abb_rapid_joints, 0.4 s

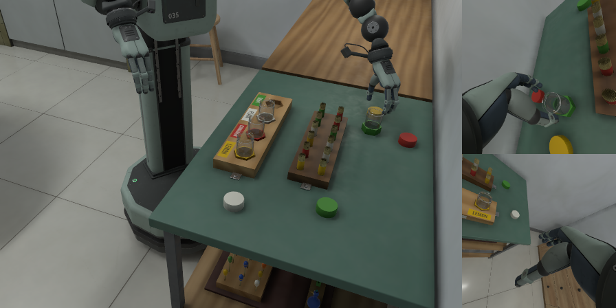R joints 152 51 46 117 62 -3 -29, 492 -264 231, 0 0 -100, 100 0 0, 81, tips 13 -10 103, 18 89 104, 3 90 105, -11 90 102. L joints 122 33 21 70 16 -16 -42, 656 348 92, 0 0 -100, -100 9 0, 61, tips 13 -2 104, 20 -76 105, 5 -76 105, -9 -34 56. Torso joints 669. Base. Camera 1320 -500 667, -69 39 -61, 48 88 3
T_ROB_R: MoveAbsJ [152.1,50.7,46.0,116.9,61.7,-3.5,-29.0], vmax, fine, tool0;
T_ROB_R: g_MoveTo 80.6;
T_ROB_R: Set_thumb [12.5,-10.3,103.3];
T_ROB_R: Set_index [17.8,89.0,104.3];
T_ROB_R: Set_middle [3.3,89.6,105.3];
T_ROB_R: Set_ring [-10.6,89.9,102.2];
T_ROB_L: MoveAbsJ [121.5,32.8,20.6,70.2,15.6,-16.4,-42.4], vmax, fine, tool0;
T_ROB_L: g_MoveTo 61.4;
T_ROB_L: Set_thumb [12.5,-2.1,104.5];
T_ROB_L: Set_index [20.2,-76.1,105.4];
T_ROB_L: Set_middle [5.2,-76.1,105.4];
T_ROB_L: Set_ring [-8.7,-33.7,55.6];
Set_torso [668.7];
Set_base [0.0,0.0,0.0];

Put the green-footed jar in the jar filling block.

T_ROB_L: MoveAbsJ [118.8,32.6,20.6,69.8,14.4,-14.7,-42.4], vmax, fine, tool0;
T_ROB_L: g_MoveTo 49.4;
T_ROB_L: Set_thumb [12.6,-8.9,104.5];
T_ROB_L: Set_index [20.2,-69.8,105.4];
T_ROB_L: Set_middle [5.2,-69.6,105.4];
T_ROB_L: Set_ring [-8.7,-33.9,55.0];
Set_base [0.0,-0.1,0.0];
